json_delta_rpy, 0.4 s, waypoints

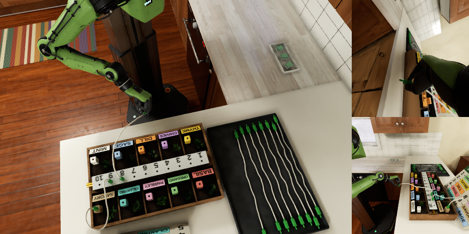R 319 -258 1006, 40 -34 -85, 79 59 13, 0, tips 15 35 124, 16 57 125, 6 44 65, -10 42 57. Base. Camera 774 -460 1934, -33 28 -90, 68 73 -2

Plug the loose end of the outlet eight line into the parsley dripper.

{"arm": {"position": {"x": 73.6, "y": 8.1, "z": 64.3}, "rotation": {"roll": 1.3, "pitch": -13.1, "yaw": 4.6}, "thumb": {"thumb_x": 1.8, "thumb_y": 16.9, "thumb_z": -5.8}, "index": {"index_x": 3.0, "index_y": -16.6, "index_z": -7.0}, "middle": {"middle_x": 0.0, "middle_y": 0.5, "middle_z": -2.0}, "ring": {"ring_x": 0.0, "ring_y": 1.6, "ring_z": -1.5}}}
